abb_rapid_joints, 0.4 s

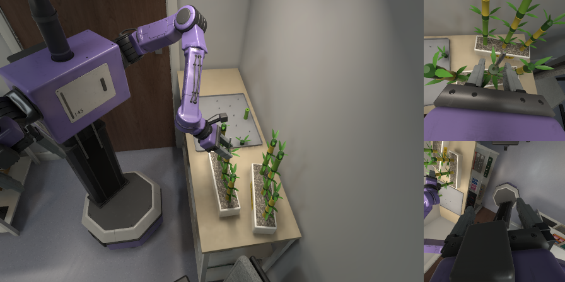R joints 154 68 67 103 -3 -132 101, 401 -292 526, 14 26 -96, -17 -94 -28, 94. L joints 127 24 43 106 47 78 92, 602 193 253, 61 36 -71, 51 -86 0, 41. Torso joints 832. Base. Camera 856 -340 1014, -33 54 -77, 81 59 6
T_ROB_R: MoveAbsJ [153.8,68.0,67.3,103.1,-2.8,-131.5,100.9], vmax, fine, tool0;
T_ROB_R: g_MoveTo 94.0;
T_ROB_L: MoveAbsJ [126.7,24.3,42.8,105.6,46.7,78.4,92.1], vmax, fine, tool0;
T_ROB_L: g_MoveTo 41.0;
Set_torso [831.9];
Set_base [0.0,0.0,0.0];

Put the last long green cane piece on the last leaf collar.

T_ROB_R: MoveAbsJ [153.9,68.1,67.3,103.1,-2.8,-131.6,100.9], vmax, fine, tool0;
T_ROB_L: MoveAbsJ [128.4,23.8,43.4,109.9,46.3,80.9,94.5], vmax, fine, tool0;
Set_base [0.3,0.0,0.0];
